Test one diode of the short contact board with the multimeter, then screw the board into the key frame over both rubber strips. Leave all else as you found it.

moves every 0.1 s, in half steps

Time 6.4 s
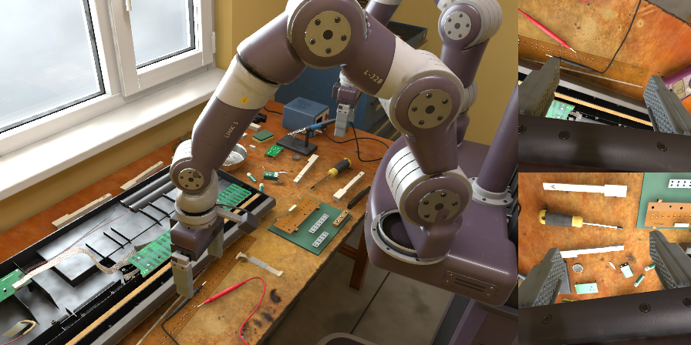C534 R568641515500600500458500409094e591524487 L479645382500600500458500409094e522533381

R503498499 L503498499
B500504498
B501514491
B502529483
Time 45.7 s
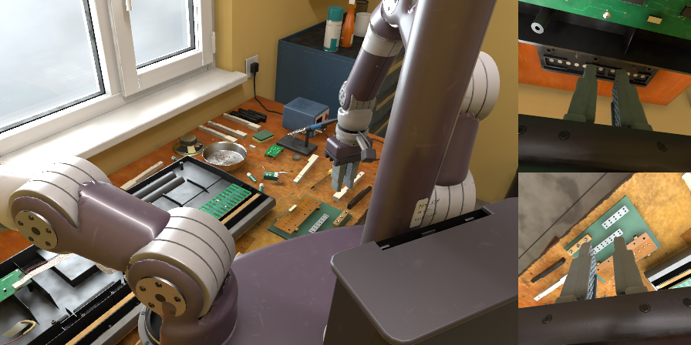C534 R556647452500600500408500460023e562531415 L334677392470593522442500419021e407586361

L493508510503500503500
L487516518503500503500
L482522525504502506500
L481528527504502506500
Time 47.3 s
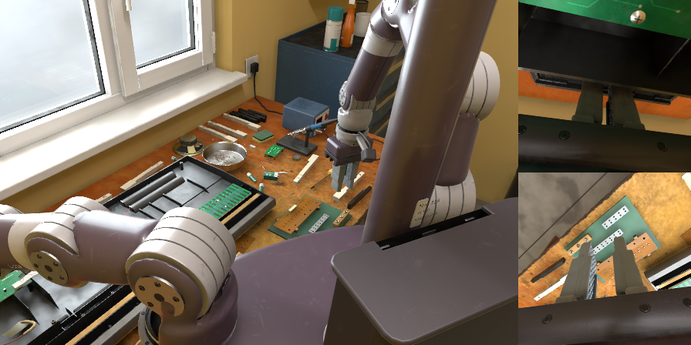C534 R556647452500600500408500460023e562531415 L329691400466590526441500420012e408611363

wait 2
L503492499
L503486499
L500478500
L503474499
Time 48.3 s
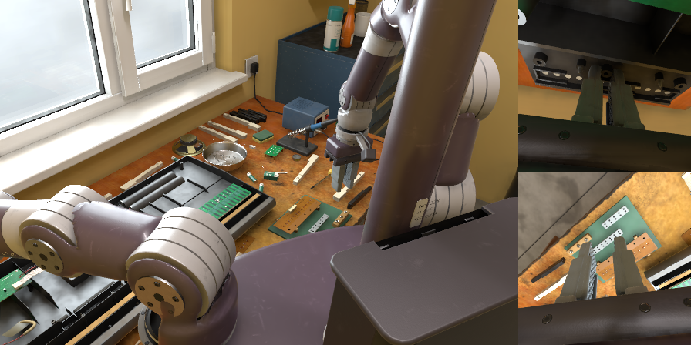C534 R556647452500600500408500460023e562531415 L328686400466590526441500419012e407604364

hold
R499498497500494500500 L503482499
R495500496500488500500 L503466499
R489500495500478500500 L501444498
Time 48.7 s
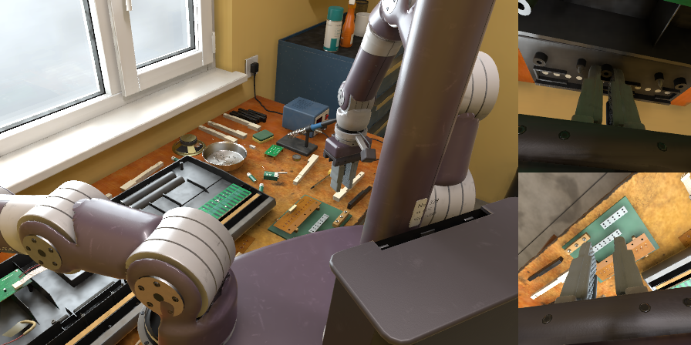C534 R556647452501600500410500456023e561531415 L328683400465590526441500419012e407600364

R484500492500470500500 L505430498
R479498493499464502500 L509422495
R477498492499464502500 L519428493499498497500
R477500492502464501500 L543442482498496495500
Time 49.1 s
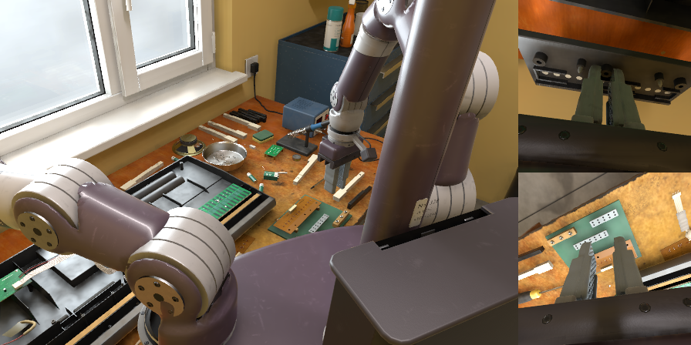C534 R551647450501600499423500436023e559531414 L330670399465590526441500419012e407585364

R478500490502464501500 L572456472496494494500
R478500490499462502500 L594466462493492490500
R480498491499462502500 L608472457492492488500
R479500493500462500500 L612476457492492488500
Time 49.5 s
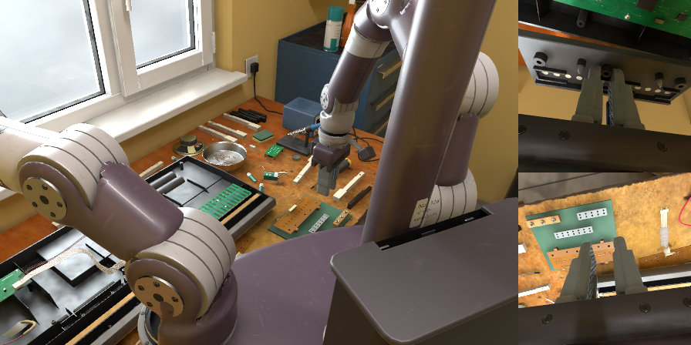C534 R546647449501600500443500418023e556531413 L347663392469593521446500416012e414564362

R477500492500464500500 L613478455494492489500
R477500492499464502500 L610480456495490487500
R477498492501462503500 L611480454493490486500
R477498492501462503500 L611478454492492488500
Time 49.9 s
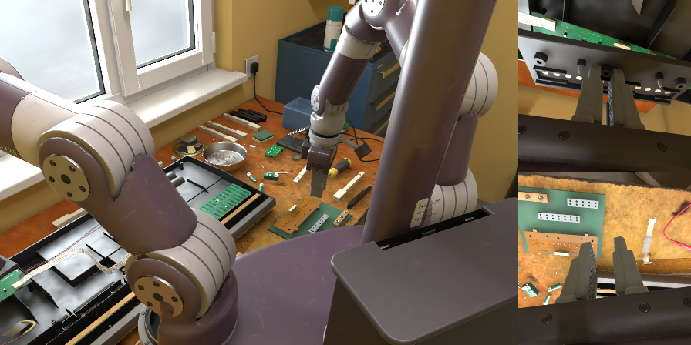C534 R541647447501600500467500406023e554531412 L369659383475596515451501413012e424549359

R477498492500464500500 L610478456492492488500
R477500492500464500500 L608480457494490489500
R477500492500462500500 L605480458494490489500
R477500492499464502500 L604480460494492489500
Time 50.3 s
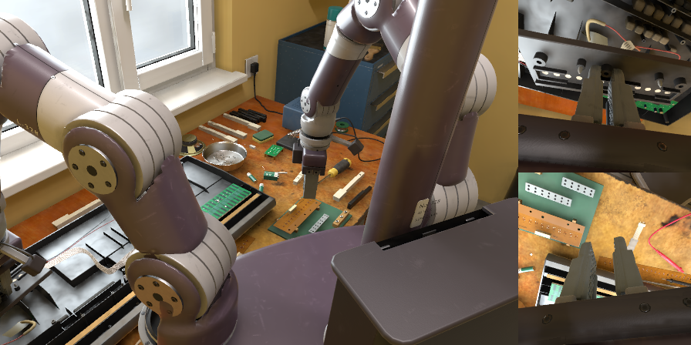C534 R535647446501600500494500400023e551531412 L391655375481598510457501410012e434539356

R477498492499464502500 L599480462494492489500
R477500492499464502500 L579484468495494491500
R477500492502462501500 L554490479496496494500
R477500492502464501500 L529494489498498495500
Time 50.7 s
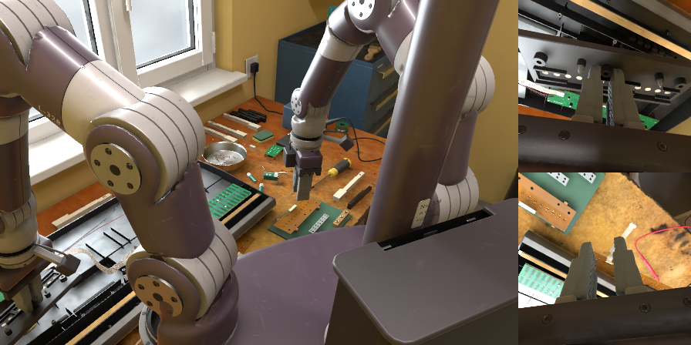C534 R530648444501600500520500402023e548532411 L407652368486599506461500408012e442533354

R477498492499464502500
R476498491499464502500 L503498497
R476500491500462500500
R477500492500464500500
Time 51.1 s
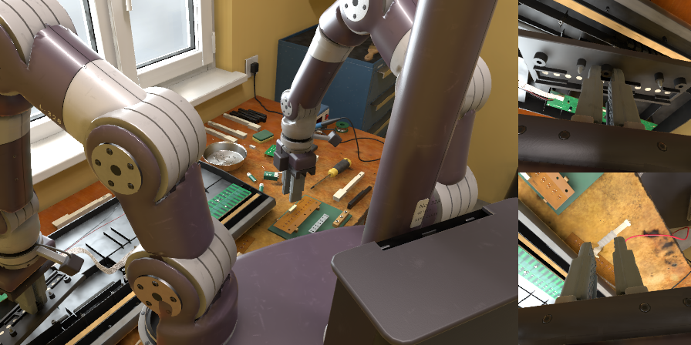C534 R525648443501600500546500411023e545532410 L408652368487599506461500408012e443532353

R481498493499468502500
R485498493499474502500
R492500494500482500500
R497500497
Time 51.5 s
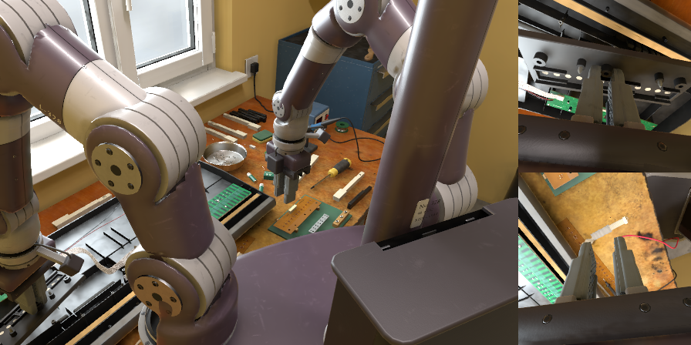C534 R521648442501600500562500422023e543532410 L408652368487599506461500408012e443532354

hold
R503498499
hold
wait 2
B500498500
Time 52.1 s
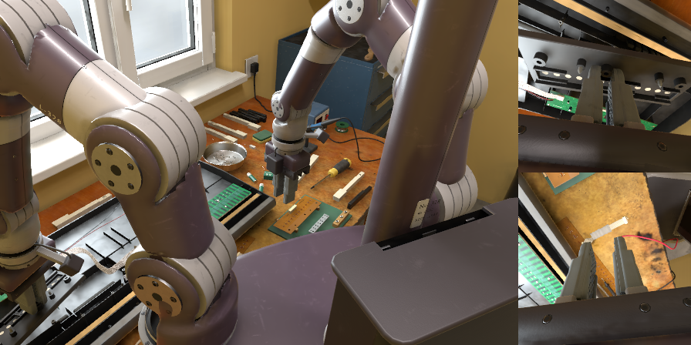C534 R521648442501600500563500422023e543532410 L408652368487599506461500408012e443532354

B502492502
B504484505
B507475508
R507500503499500502500 B509466511
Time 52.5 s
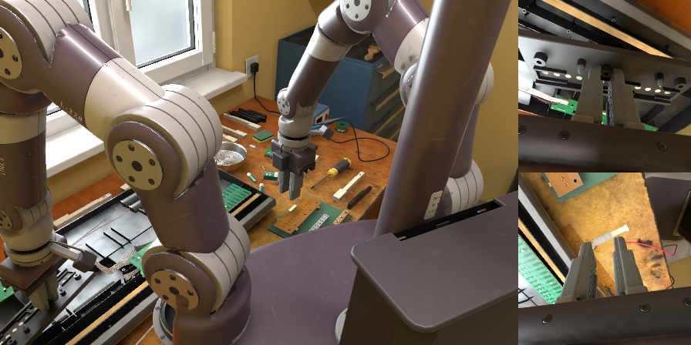C534 R525647446501600500564500423023e547532414 L414652371487599506463501407012e448532356

B511458513
B513451515
B514445517
B516440519
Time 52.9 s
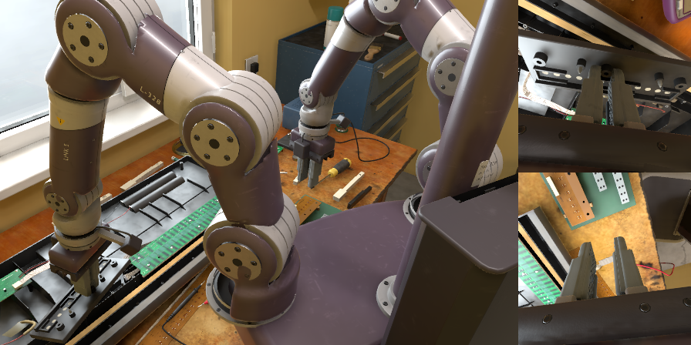C534 R538648459500600500567500426023e560532427 L430652379487599505467501406012e463532365

B517435520
B518432521
B519430522
B519430523
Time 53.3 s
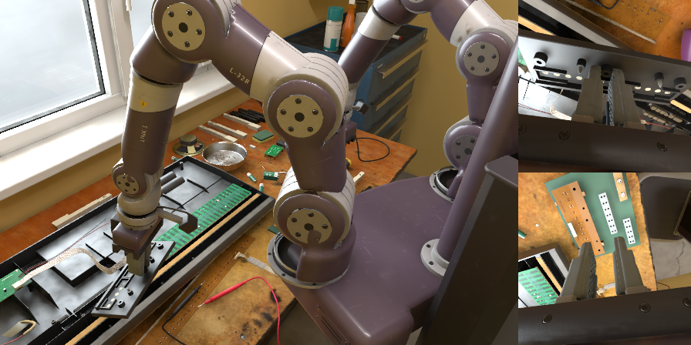C534 R554648478500600500572500430023e577532447 L451652391487599504473500404012e484532379

B519429523
B519431521
B518434520
B517437520
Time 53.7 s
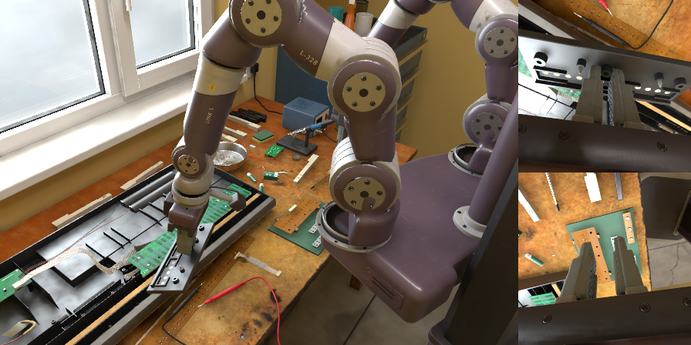C534 R568648498500600500576500435023e594532468 L471652405486599503479500402012e505532395

B515442519
B514448516
B512454514
B510461512
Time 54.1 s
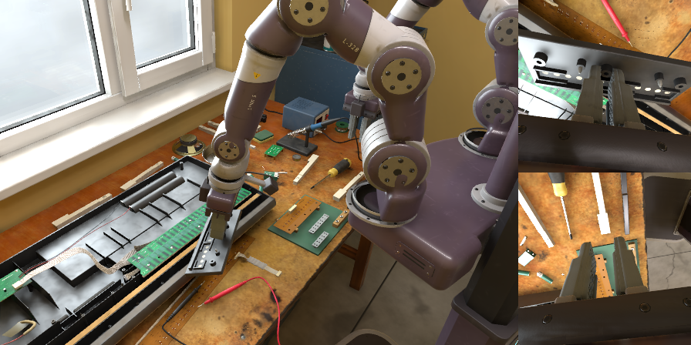C534 R578648513500600500579500439023e606532486 L485652416486599503484500401012e520532408

B508470510
B505479507
R498498495 B503488504
hold
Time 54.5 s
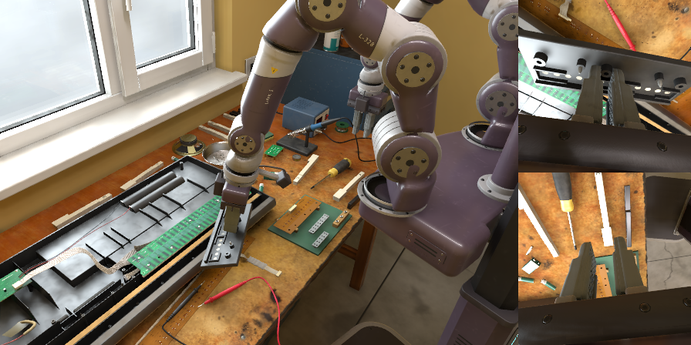C534 R581648519500600500580500440023e610532493 L491652420486599502486500401012e527532414

hold
hold
hold
hold
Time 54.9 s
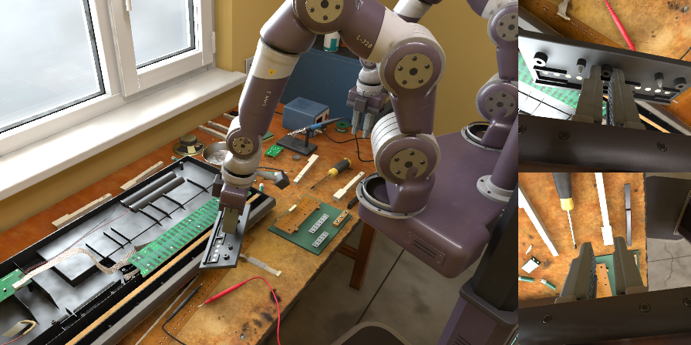C534 R581648519500600500580500440023e610532493 L490652419486599503486501401012e527532414

hold
hold
hold
R502512501500500500537
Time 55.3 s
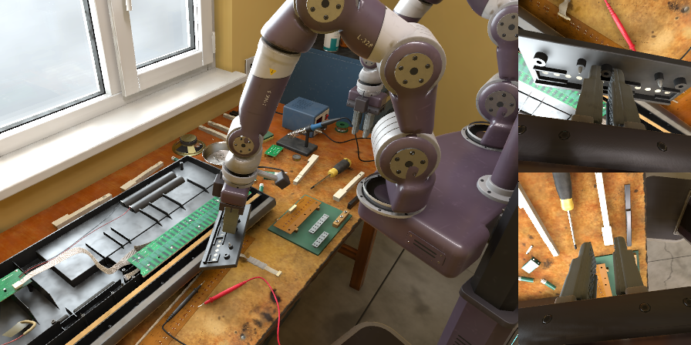C534 R581648519500600500580500440023e610532493 L490652419486599502486500401012e527532414

R501530503
R502558505
R500580509
R499588506
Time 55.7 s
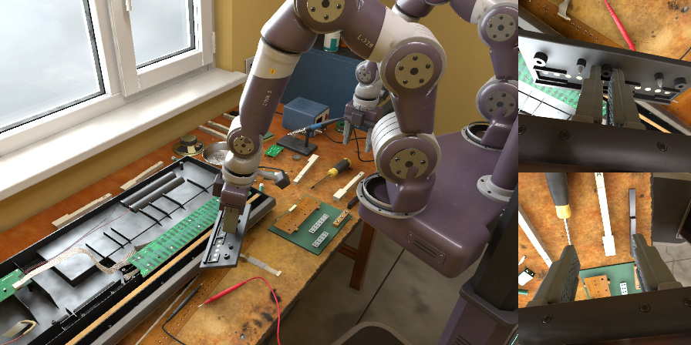C534 R580661520501600499580499440060e605540499 L490652419486599503486500401012e527532414

R500582504502502501500
R501572503
R502562501
R503546499501500503500
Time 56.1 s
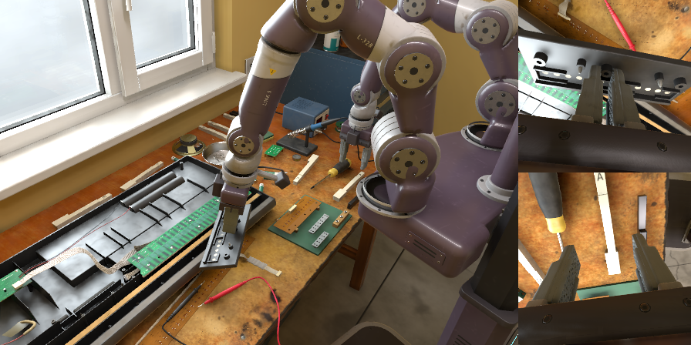C534 R580676520501600499579499439060e598552504 L490652419486599502486500401012e527532414

R503528499
R502512501
hold
hold
hold
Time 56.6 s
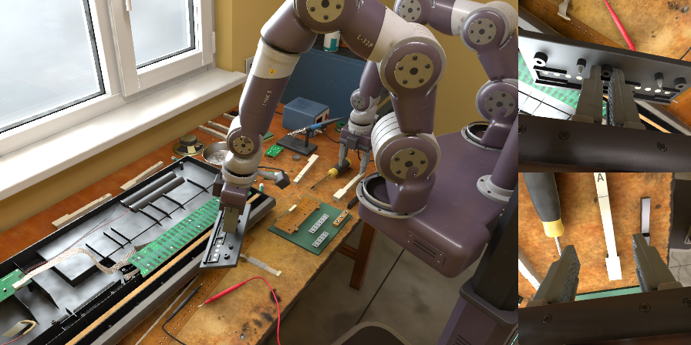C534 R580679520500600500580500439060e597555506 L490652419486599502486500401012e527532414

R503504499500500500467
R502512496
R501524494500502500500
R502532492
